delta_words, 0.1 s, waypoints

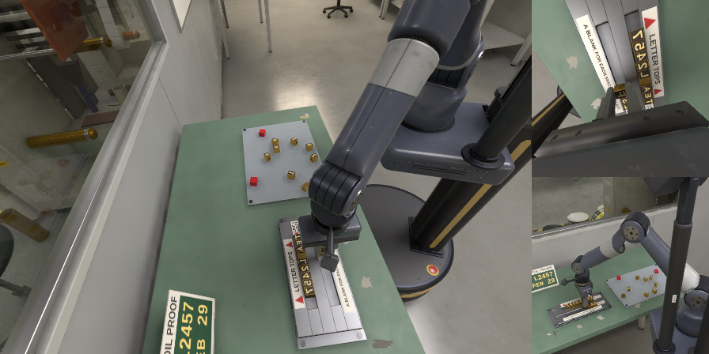R 77 539 245, 0 100 0, -99 0 -11, 20. Base. Camera 594, -7 75 66, 100 10 0

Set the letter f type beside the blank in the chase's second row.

R down 10 away 1 tipaway 0 close 20 B500500500
